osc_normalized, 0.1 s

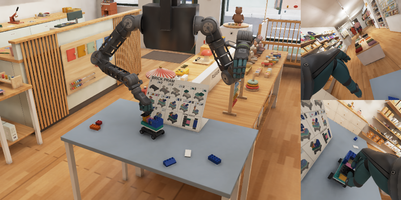R 317 -69 130, -1 0 -100, 43 90 -1, 9, tips 18 30 107, 18 64 108, 6 44 74, -10 40 66. L 449 437 466, 34 -1 -94, -94 0 -34, 96, tips 15 12 123, 21 -106 124, 4 -106 125, -13 -107 122. Base. Camera 1817 449 959, -86 -28 -42, -30 95 -2

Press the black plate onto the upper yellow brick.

[0.000, 0.000, 0.000, 0.000, 0.000, 0.000, 0.79, 0.001, -0.008, -0.006, 0.008, -0.018, -0.004, 0.000, 0.000, -0.007, 0.000, 0.000, -0.007, 0.000, 0.000, 0.000, 0.000, 0.000, 0.000, -1.00, 0.000, 0.000, 0.000, 0.000, 0.000, 0.000, 0.000, 0.000, 0.000, 0.000, 0.000, 0.000, 0.000, 0.000, 0.000]
